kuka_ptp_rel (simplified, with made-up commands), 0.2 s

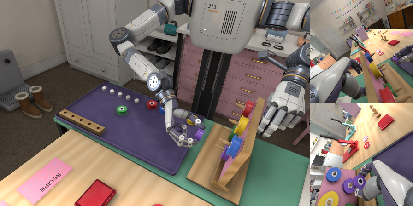R joints 61 29 -82 89 37 -20 141, 630 75 96, 9 99 -12, 86 -14 -48, 35, tips 15 21 124, 24 71 126, 6 71 125, -10 43 56, -22 41 51. L joints 110 63 -119 119 40 -43 81, 587 236 163, 28 -15 -95, -96 4 -29, 46, tips 15 -16 124, 24 -77 125, 7 -77 125, -10 -40 66, -21 -39 59. Torso joints 645. Base. Camera 1086 122 535, -73 -31 -60, -43 90 6

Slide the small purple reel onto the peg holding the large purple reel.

R: PTP_REL {A1 -0.93, A2 -2.97, A3 0.23, A4 -2.97, A5 -2.26, A6 1.40, A7 1.36}
R: GRIP(20.0)
L: PTP_REL {A1 0.03, A2 -0.08, A3 0.04, A4 0.09, A5 -0.02, A6 -0.16, A7 0.08}
L: GRIP(46.1)
